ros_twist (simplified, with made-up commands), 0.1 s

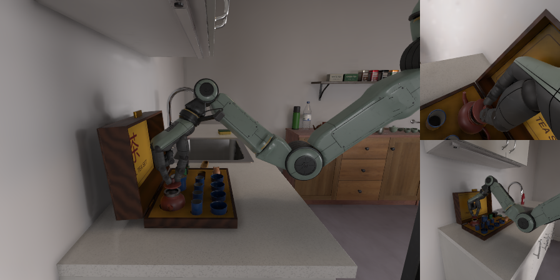R 753 15 111, -1 2 -100, 87 50 0, 1, tips 19 40 148, 22 66 150, 8 54 75, -13 52 67. Base. Camera 628 582 354, 3 -97 -23, -100 -3 0

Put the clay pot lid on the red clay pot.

twist: {linear: {x: 0.005, y: -0.001, z: -0.015}, angular: {x: 0.00, y: 0.00, z: 0.00}}
gripper: {position: 0.000}
thumb: {thumb_x: 0.000, thumb_y: 0.000, thumb_z: 0.000}
index: {index_x: 0.000, index_y: 0.000, index_z: 0.000}
middle: {middle_x: 0.000, middle_y: 0.000, middle_z: 0.000}
ring: {ring_x: 0.000, ring_y: 0.000, ring_z: 0.000}
cmd_vel: {linear: {x: 0.000, y: 0.000}, angular: {z: 0.00}}
